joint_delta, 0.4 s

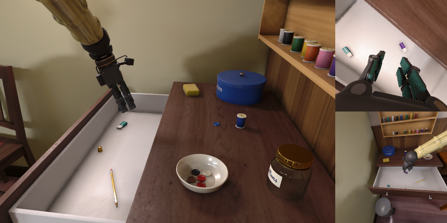R joints 134 32 35 110 98 54 86, 773 -224 920, 29 -15 -94, -39 -92 2, 43. Torso joints 550. Camera 437 -906 1260, 54 71 -45, 80 -61 0

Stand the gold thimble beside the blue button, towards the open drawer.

R458493558513633529450500
